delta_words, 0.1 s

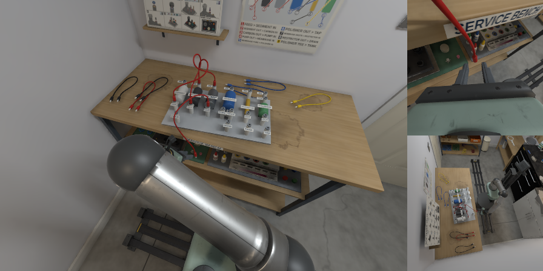R -80 711 401, 61 67 42, 72 -25 -65, 30. Base. Camera 1422, 0 80 59, 100 0 0

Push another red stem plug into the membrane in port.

R right 10 down 11 away 7 tipaway 1 B500500500
